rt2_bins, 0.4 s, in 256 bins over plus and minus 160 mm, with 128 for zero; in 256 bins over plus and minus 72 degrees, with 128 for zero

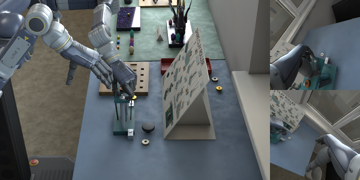R 361 -471 386, 0 0 -100, 100 0 0, 96, tips 15 -12 123, 21 106 124, 4 106 125, -13 107 122, -28 104 102. L 444 -240 160, 4 -2 -100, -71 70 -4, 15, tips 17 -26 107, 17 -68 108, 6 -44 72, -10 -41 62, -22 -41 56. Base. Camera 531 -1569 1100, -3 83 -56, 100 1 -3

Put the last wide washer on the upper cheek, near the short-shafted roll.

0 128 128 128 128 128 128 0 128 128 128 128 128 128 128 128 128 128 128 128 128 128 128 128 128 131 128 128 128 214 128 128 128 128 128 128 128 128 129 128 129 130 128 129 130 128 128 128
